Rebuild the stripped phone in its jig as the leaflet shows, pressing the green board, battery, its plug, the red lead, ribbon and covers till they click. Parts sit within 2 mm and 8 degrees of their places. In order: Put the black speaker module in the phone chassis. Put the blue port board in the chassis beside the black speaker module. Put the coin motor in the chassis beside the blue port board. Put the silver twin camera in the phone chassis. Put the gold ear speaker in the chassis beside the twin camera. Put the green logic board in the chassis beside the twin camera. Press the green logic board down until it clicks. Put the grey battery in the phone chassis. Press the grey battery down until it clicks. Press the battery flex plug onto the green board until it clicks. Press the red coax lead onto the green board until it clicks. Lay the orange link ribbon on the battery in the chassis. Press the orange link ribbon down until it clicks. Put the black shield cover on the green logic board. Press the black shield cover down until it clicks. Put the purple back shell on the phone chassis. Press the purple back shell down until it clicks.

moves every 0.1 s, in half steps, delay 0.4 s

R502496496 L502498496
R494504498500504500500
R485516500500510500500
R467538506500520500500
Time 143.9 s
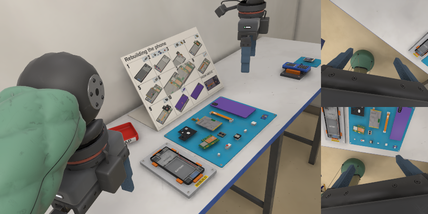C531 R550578424500600500542500591110e672540392 L464586314500600500542500591110e451550189

R448558510500530500500
R439570511500534500500
R439568511502534501500
R451554508502528501500
R463542506501524503500 L503494497
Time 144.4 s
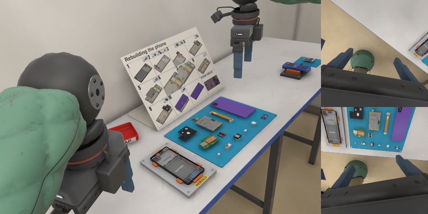C531 R545583425500600500551500586110e669539393 L464586313500600500542500591110e451550189

R472530504501518503500
R482518501500512500500
R492506499
hold
R501496498501500503500
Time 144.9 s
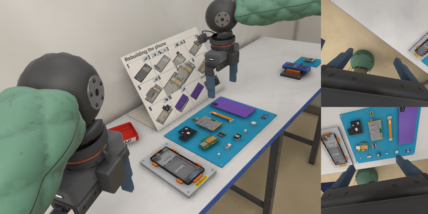C531 R531599428500600500571500570110e655533394 L464586314500600500542500591110e451550189

hold
R502496496500500500460
R505504493500500500460
R509518493500500500460
R522544490500500500460
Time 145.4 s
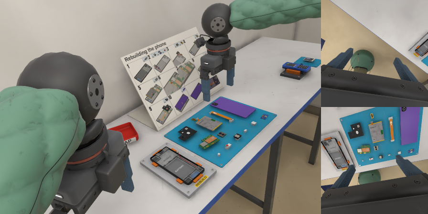C531 R529601429500600500574500568110e652532394 L464586313500600500542500591110e451550189

R533570484500500500460
R539588480500500500460
R540594478
R536588481
R534578482
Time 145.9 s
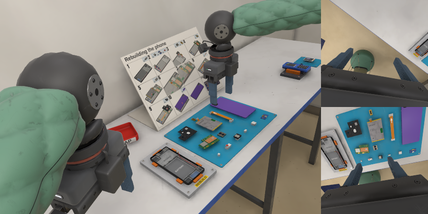C531 R532608427500600500574500568058e654535395 L464586313500600500542500591110e451550189

R526560485
R520546489
R515532491
R509520495
R504508495
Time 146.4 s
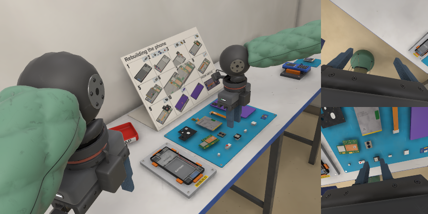C531 R541631423500600500574500568029e663548399 L464586314500600500542500591110e451550189

hold
hold
hold
hold
hold
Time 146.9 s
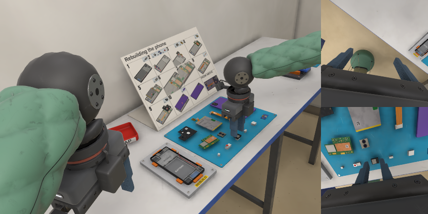C531 R543638422500600500574500568029e665553400 L464586314500600500542500591110e451550189

R504494495
R504492495
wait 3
R503504499
R503512499
R503514499502498501500
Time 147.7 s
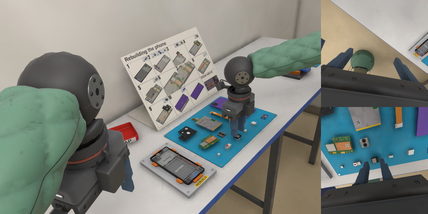C531 R543637422500600500574500568029e665553399 L464586314500600500542500591110e451550189

R503510497
R503504497
hold
hold
R503496497500500500489
hold
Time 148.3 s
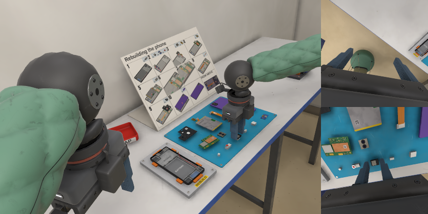C531 R543640422500600500573500568029e665554400 L464586314500600500542500591110e451550189

hold
hold
hold
hold
R501476498
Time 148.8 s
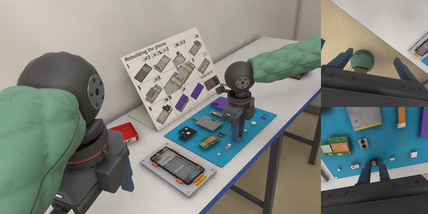C531 R543641422500600500573500568020e665554400 L464586313500600500542500591110e451550189

R497460492
R475454472
R451464447
R422476423
R406488408
R401496401
R402498402
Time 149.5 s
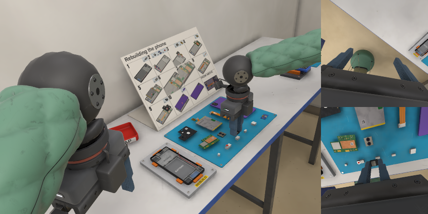C531 R540635419500600500573500568020e664551399 L464586313500600500542500591110e451550189

R406496408
R413496413
R424496422
R439498439
R452502454
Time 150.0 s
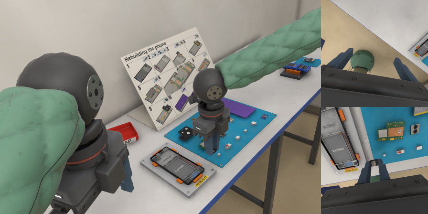C531 R516633396501600501573499568020e637533397 L464586314500600500542500591110e451550189

R468510467
R486516481
R495516491
hold
R501500498
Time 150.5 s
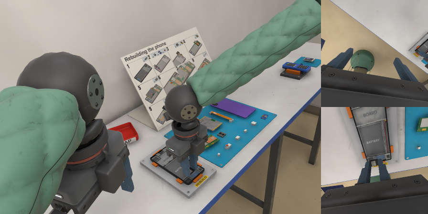C531 R499634380500600501573499568020e615524392 L464586313500600500542500591110e451549189

hold
hold
hold
hold
hold
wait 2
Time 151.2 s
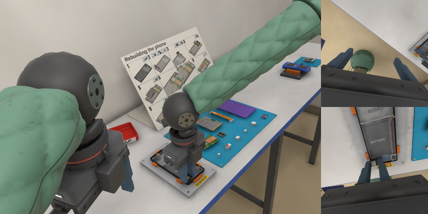C531 R497637378500600500573500568020e611525391 L464586313500600500542500591110e451549189

R503498497500502500500
R505502498
R503504499
R503504499
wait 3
R501496498500500500505
hold
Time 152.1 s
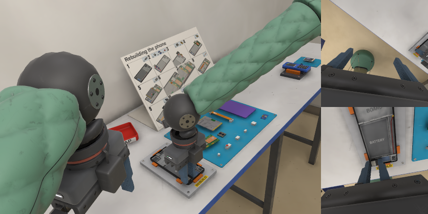C531 R498638379500600500574500568020e611525392 L464586314500600500542500591110e451549189

hold
hold
hold
hold
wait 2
R504482500
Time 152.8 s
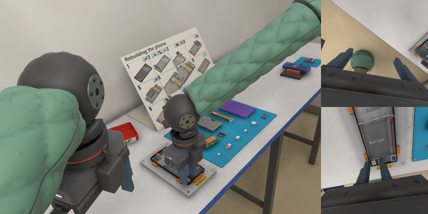C531 R498639379500600500574500568025e611525392 L464586314500600500542500591110e451549189

R514468508
R541468532500498500500
R573480559500498500492
R595490579500496500500
R600494586
R600496586501496498500
R602496587501496498500
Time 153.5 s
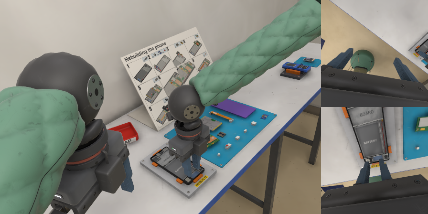C531 R503634383500600500573500568025e617525393 L464586313500600500542500591110e451549189

R604496588e601564512
R603496585503498499500e595568508
R595496579503496499500e583568505
R583496570e566562502
R577494565501498498500e548516490
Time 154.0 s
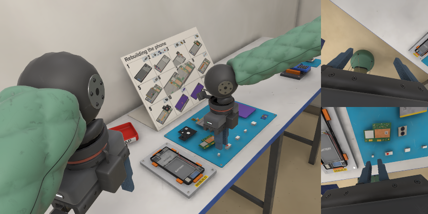C531 R528634405500600499571501571017e647539398 L464586314500600500542500591110e451550189

R579494566501498498500e529450473
R583492570503498499500e516414463
R587490572503496499500e521440470
R589494572e528482481
R580498567e525504491
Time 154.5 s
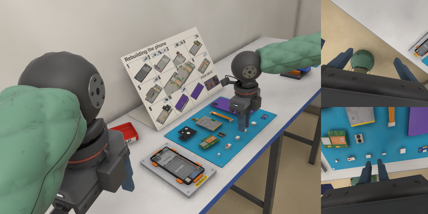C531 R550634425499600499569501573017e671555398 L464586314500600500542500591110e451550189

R567502557500498500500e517508496
R547508537
R531518524501498498500
R516522509
R506518502
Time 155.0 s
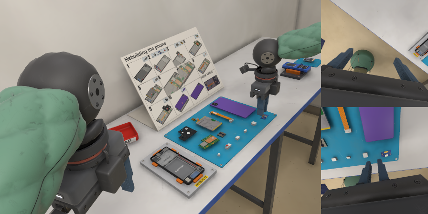C531 R571634443499600500567500574017e680542389 L464586314500600500542500591110e451550189

R503510499
hold
hold
hold
hold
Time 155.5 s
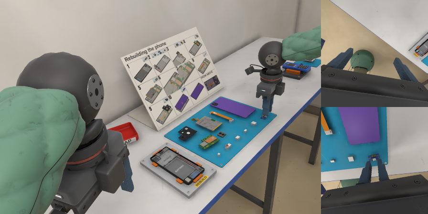C531 R577639448500600500566500575017e682542389 L464586313500600500542500591110e451550189

hold
hold
R499496497
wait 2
R502504496
R502512496
R501516498
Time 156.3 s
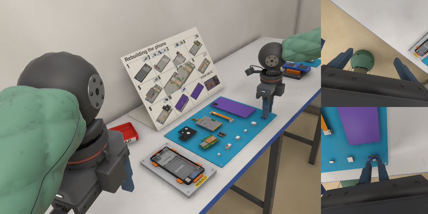C531 R576639448500600500566500575017e682543389 L464586314500600500542500591110e451550189

R501512498
hold
R502498496
R502496496502500501491
hold
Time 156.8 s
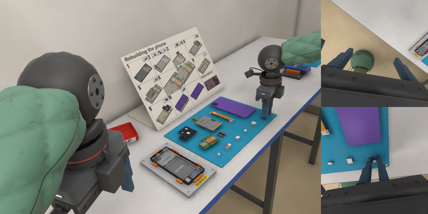C531 R576642448500600500566500575017e682544390 L464586313500600500542500591110e451550189

hold
R501496498
hold
R501496498500498500497
hold
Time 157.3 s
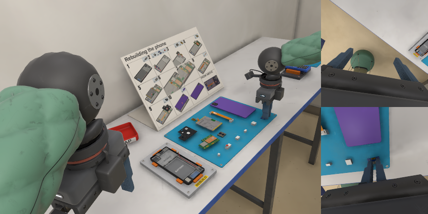C531 R576643448500600500567500575009e682544390 L464586313500600500542500591110e451550189

R502496496500500500500
hold
R501492498
R501478498
R500462496
R487450484
R468446467500502500500e482498507
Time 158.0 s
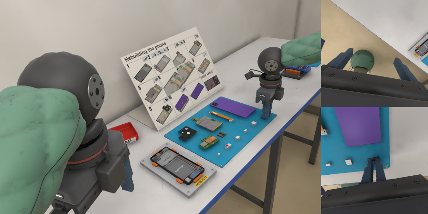C531 R576643448500600500566500575008e682545390 L464586314500600500542500591110e451550189

R440464442e466506518
R417484419500504500500e453518528
R407498413e442524534
R403498411500504500500
R409496413499504502500e429520533
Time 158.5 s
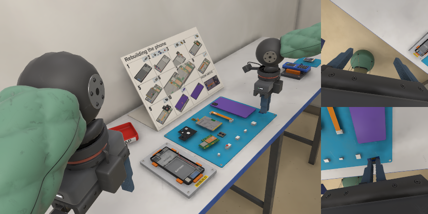C531 R572633444500600500567500574008e682542389 L464586313500600500542500591110e451550188

R414496416499504502500
R412496415
R406494410499504502500
R401496406499504502500
R399496405499504502500
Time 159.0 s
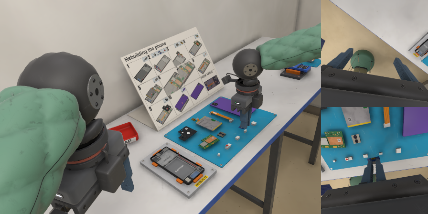C531 R548633422500600500569500572008e669543395 L464586314500600500542500591110e451550189

R406496410499504502500e376460495
R411496417e381468493
R423496426499502502500e392474489
R433498437499502502500e403478487
R448502450e418486489
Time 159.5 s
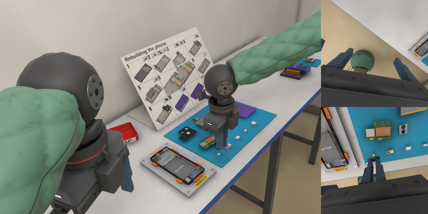C531 R523633400500600500572500570008e645532396 L464586313500600500542500591110e451550189

R463510465500502500500e431496495
R481516479
R493516491
R500510496
hold
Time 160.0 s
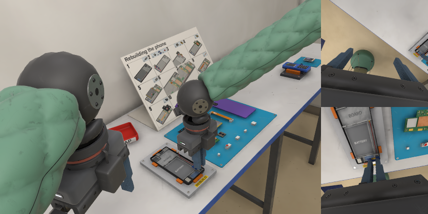C531 R506634384500600500573500568008e622524392 L464586313500600500542500591110e451549189

hold
hold
R502498496502500501500
R503502497
R503504497
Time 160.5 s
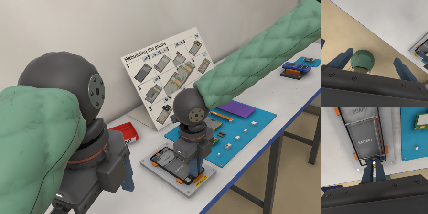C531 R504637382500600500573500568008e617525392 L464586314500600500542500591110e451549189

R503504499
hold
hold
hold
R502496496500500500507
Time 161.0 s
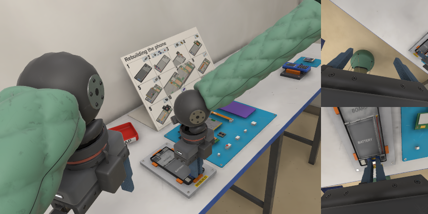C531 R504638382500600501573500568008e617524392 L464586313500600500542500591110e451550189

hold
hold
hold
hold
hold
R506480502
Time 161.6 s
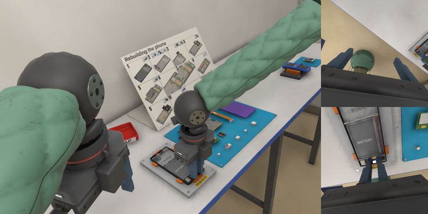C531 R504639382500600501573500568015e617525392 L464586313500600500542500591110e451550189

R513466510
R540468539
R567482567500500500503
R585492586
R586494589
R579496579
R567496567
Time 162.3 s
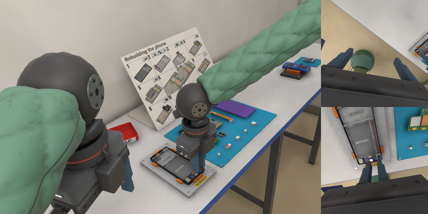C531 R507634386500600501573500568015e623525393 L464586313500600500542500591110e451549189

R549504549
R537510535
R523514518
R510514507
R503508499500502500500
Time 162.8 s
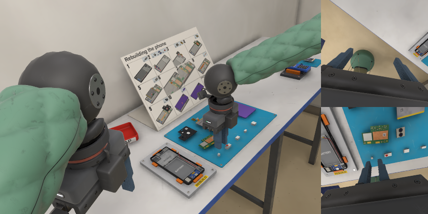C531 R527634406499600500573501568018e648537397 L464586314500600500542500591110e451550189

hold
hold
hold
R501504498
R501512498
